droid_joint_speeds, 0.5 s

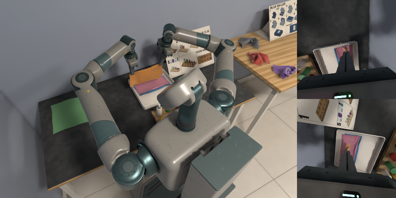R joints 91 58 -75 105 -93 94 -33, 627 -360 993, 22 5 -97, -96 19 -21, 2. L joints 100 -2 -90 72 -89 83 -28, 669 -153 993, 18 -12 -98, 96 -20 20, 2. Torso joints 635. Base. Camera -184 315 1810, 55 -38 -75, -60 -80 -4

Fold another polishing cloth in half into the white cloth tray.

[-0.02, 0.11, 0.02, 0.05, -0.03, -0.03, -0.07, 0.97, 0.01, -0.08, 0.00, -0.02, -0.04, -0.03, 0.07, 0.97, 0.000, 0.000, 0.000, 0.000]
